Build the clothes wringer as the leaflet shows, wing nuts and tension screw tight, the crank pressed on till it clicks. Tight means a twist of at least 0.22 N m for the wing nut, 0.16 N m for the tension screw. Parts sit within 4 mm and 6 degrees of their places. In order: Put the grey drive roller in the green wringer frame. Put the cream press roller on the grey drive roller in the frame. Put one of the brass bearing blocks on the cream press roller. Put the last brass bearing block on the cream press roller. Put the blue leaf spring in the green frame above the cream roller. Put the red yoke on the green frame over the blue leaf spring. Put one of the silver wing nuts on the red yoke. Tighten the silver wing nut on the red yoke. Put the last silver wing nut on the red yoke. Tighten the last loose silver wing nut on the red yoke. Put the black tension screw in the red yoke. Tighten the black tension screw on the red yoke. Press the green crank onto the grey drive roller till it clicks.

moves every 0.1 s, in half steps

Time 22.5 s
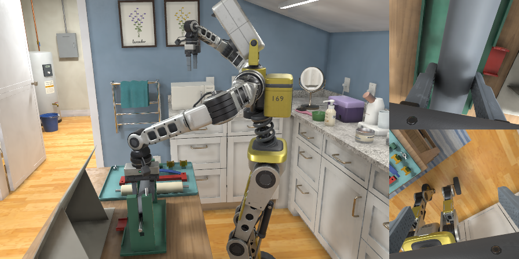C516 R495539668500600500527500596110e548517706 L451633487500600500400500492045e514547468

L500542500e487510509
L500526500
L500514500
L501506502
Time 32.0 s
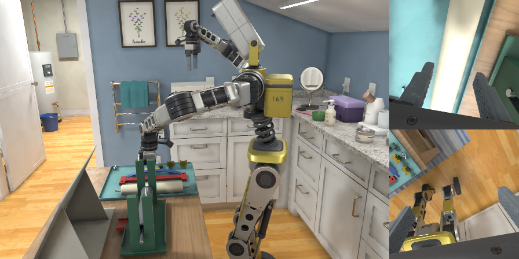C516 R496539669500600500527500596110e548517706 L450639546500600500508500400053e484551492

L501546502
L500550500
L500542500
L500530500
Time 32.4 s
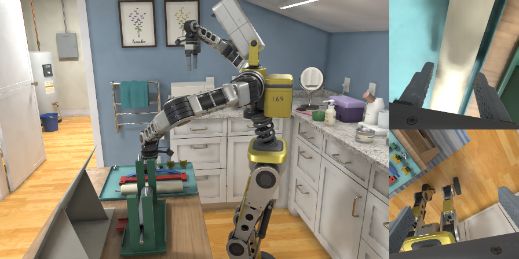C516 R496539669500600500527500596110e548517706 L450649546500600500508500400053e483556495

L500520500
L500512500
hold
hold
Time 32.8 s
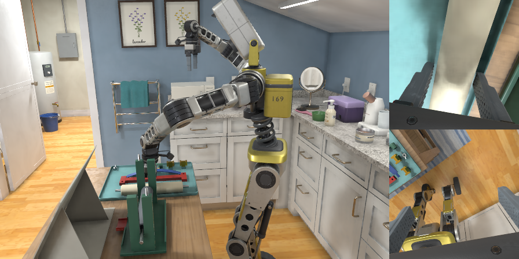C516 R496539669500600500527500596110e548517706 L450652546500600500508500400053e483557496

L500500500500500500460
L500500500500500500460
L500500500500500500460
L499500498500500500490
L499500498500500500490
L499500498500500500490
hold
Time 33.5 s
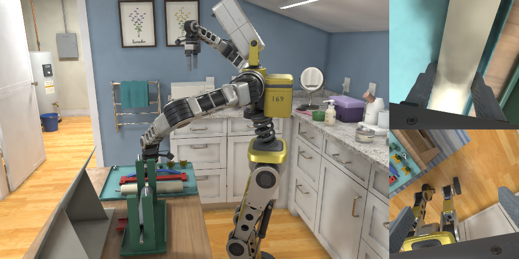C516 R496539669500600500527500596110e548517706 L450652546500600501508501400045e483557495

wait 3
L500488500
L500474500
L500448503500500500500
L500430503
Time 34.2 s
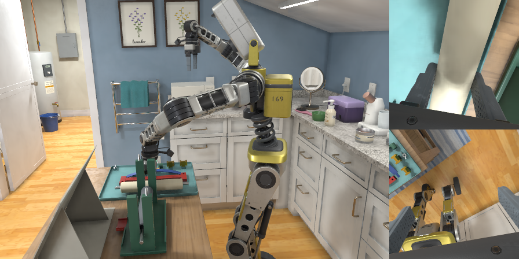C516 R495539669500600500527500596110e548517706 L450647546500600500508500400045e484555494

L498436501
L500456500e504478492
L500478500e498486501
L501490502
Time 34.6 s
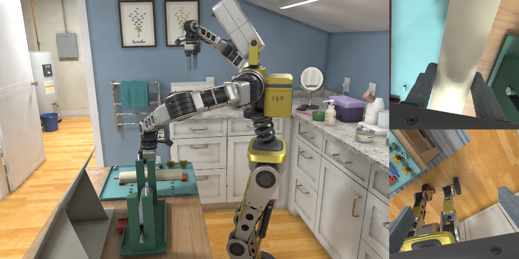C516 R496539668500600500527500596110e548517706 L450637546500600500508500400045e485550492

hold
hold
L500480500
L500458500
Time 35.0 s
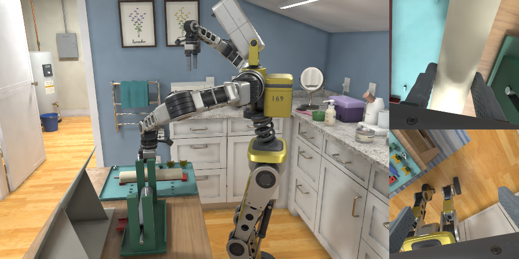C516 R495539669500600500527500596110e548517706 L450636546500600500508500400045e485550491

L498428501
L500404500
L500392500
L502390499500502500500
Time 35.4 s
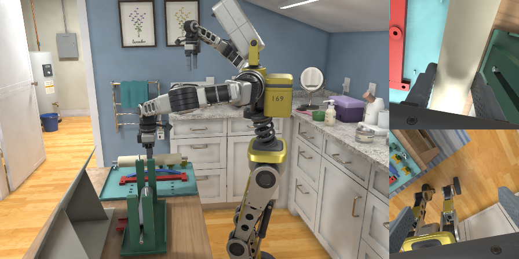C516 R496539669500600500527500596110e548517706 L450617546500600500508500400045e488544488

L501394487500510500500e517466485
L500404473500520500500e521468482
L502430462500530500500
L501454454500536500500
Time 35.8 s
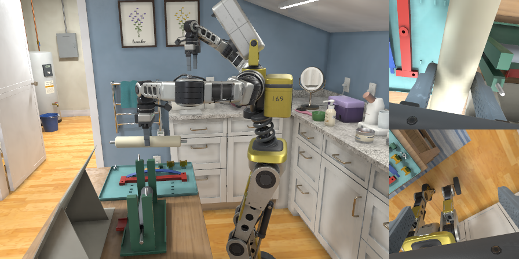C516 R496539669500600500527500596110e548517706 L450597541500600500493500400045e493538483

L500472453500536500500
L499482451500536500500
L501490450500536500500
L502494452500536500500
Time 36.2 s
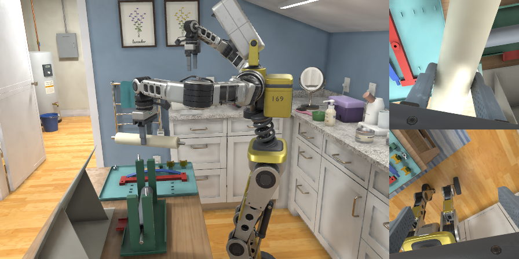C516 R495539669500600500527500596110e548517706 L450593530500600501465501406045e499539477

L502496452498536501500
L500496453498536501500
L500496453500536500500
L502496452500536500500
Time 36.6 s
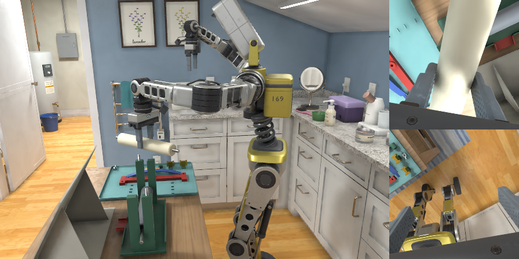C516 R495539669500600500527500596110e548517706 L450593519500600500440500420045e505541473

L502498452500536500500
L502498452500538500500
L502496452500538500500
L502496452500536500500
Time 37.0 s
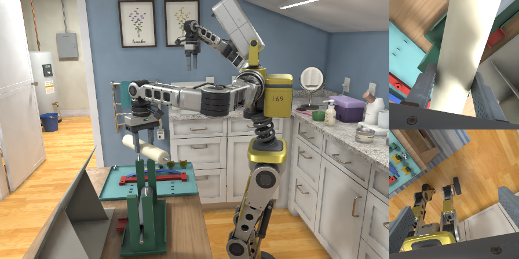C516 R495539669500600500527500596110e548517706 L451593508500600500419500441045e511543469

L500498453500536500500
L500500453498536501500
L502500452498536501500
L502502452500536500500
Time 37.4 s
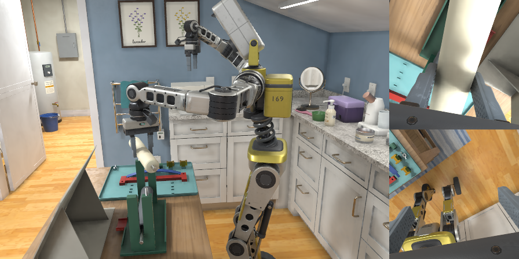C516 R495539669500600500527500596110e548517706 L451594497500600500406500466045e516545467

L501504454500536500500
L501506457500532500500
L501504467500524500500
L500500480498516501500
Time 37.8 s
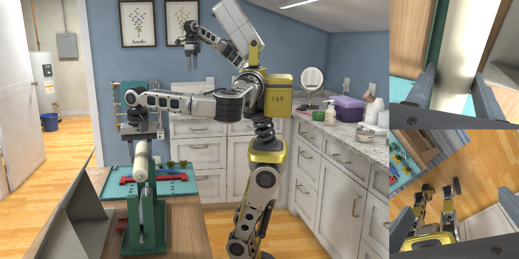C516 R495539668500600500527500596110e548517706 L451596488500600501401500490045e520546466

hold
L500496500
L501496502
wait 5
L501494502
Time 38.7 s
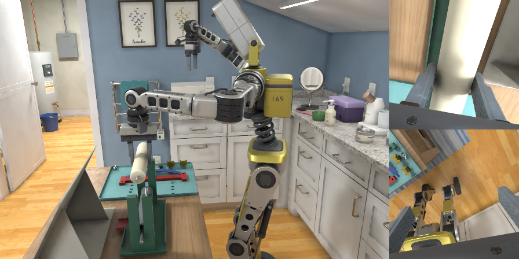C516 R495539668500600500527500596110e548517706 L451596487499600500400499493045e520546465

hold
hold
hold
L501508502
L501520502
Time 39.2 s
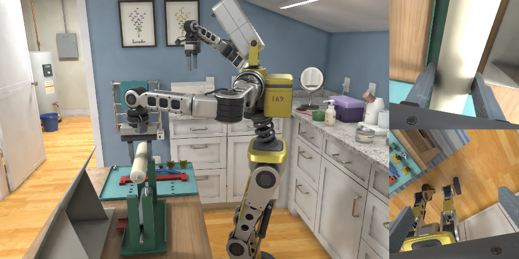C516 R496539669500600500527500596110e548517706 L451597487499600500400499493045e520546465

L501526502502500499500
L501526502
L501522502
L503516500
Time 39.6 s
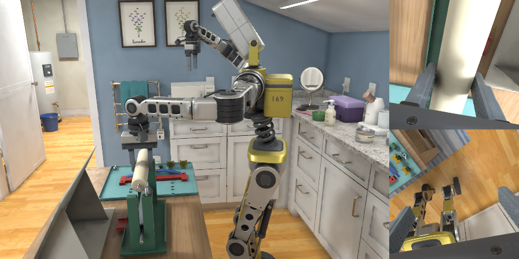C516 R495539668500600500527500596110e548517706 L451604487500600501400500493045e520547465

L500510500
L500510500
L500510500
L501510502
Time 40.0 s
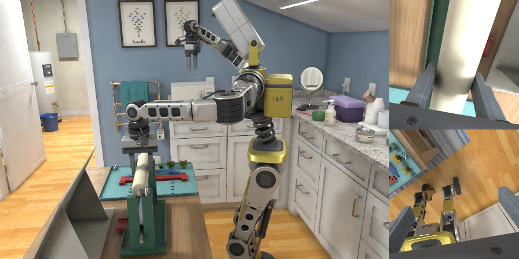C516 R495539669500600500527500596110e548517706 L451607487500600501400500493045e520547465

L501510502
L500512500
L500512500
L500514500
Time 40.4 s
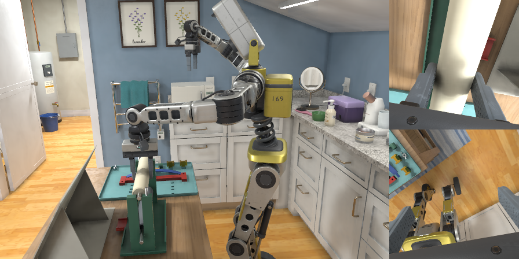C516 R495539669500600500527500596110e548517706 L451610487500600501400500493045e520547465

L500528500
L502546499
L503558500
L501560502
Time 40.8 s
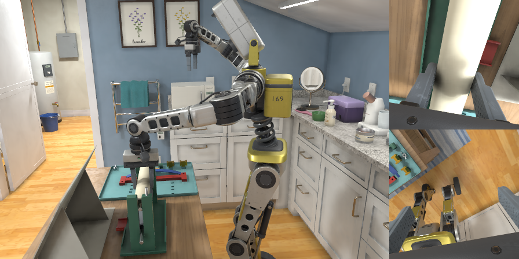C516 R495539668500600500527500596110e548517706 L451621487500600501400500492045e518548466

L501546502
L500530500
L502516499
L502508499
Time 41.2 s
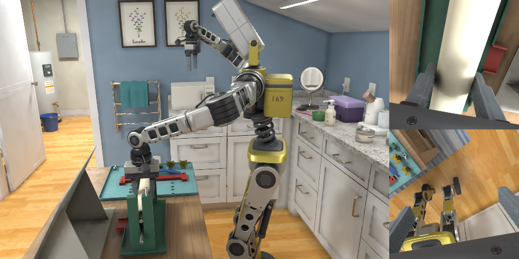C516 R495539669500600500527500596110e548517706 L451629487500600501400500492045e516549467

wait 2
L501498502
hold
L501502502500500500515
L501502502500500500512
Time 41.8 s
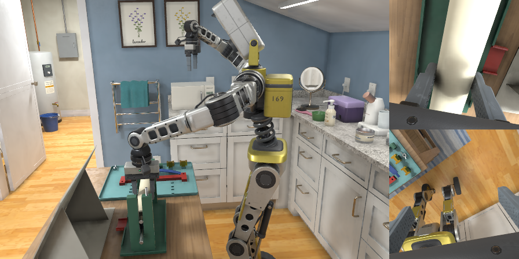C516 R496539669500600500527500596110e548517706 L451630487500600500400500492056e516549467

hold
hold
L502498499
L502482499
L499462498
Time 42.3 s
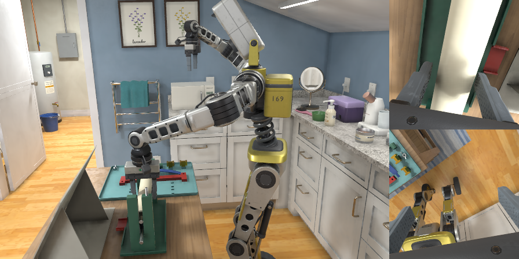C516 R496539669500600500527500596110e548517706 L451628487500600500400500493057e516548467

L497434500
L498408501
L502396503
L504398512499500498504
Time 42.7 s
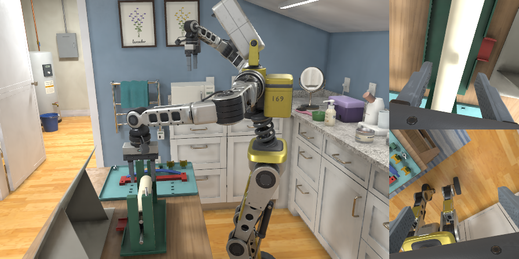C516 R496539669500600500527500596110e548517706 L451610488499600500400499493057e520547465

L510422545
L518452579
L525478598
L525490606502500499500
